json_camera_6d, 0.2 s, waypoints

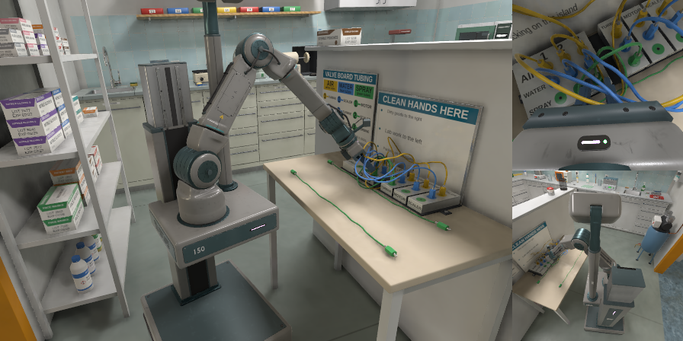R 412 -13 1112, 68 70 23, -8 37 -92, 24. Base. Camera 1193, -5 -93 -37
{"arm": {"position": [0.412, -0.013, 1.112], "rotation": [0.730, -0.610, -0.308, -0.078, 0.374, -0.924], "gripper": 0.024}, "base": [0.000, 0.000, 0.000]}

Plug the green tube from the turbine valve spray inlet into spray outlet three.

{"arm": {"position": [0.381, -0.039, 1.102], "rotation": [0.733, -0.605, -0.311, -0.078, 0.379, -0.922], "gripper": 0.024}, "base": [0.000, 0.000, 0.000]}
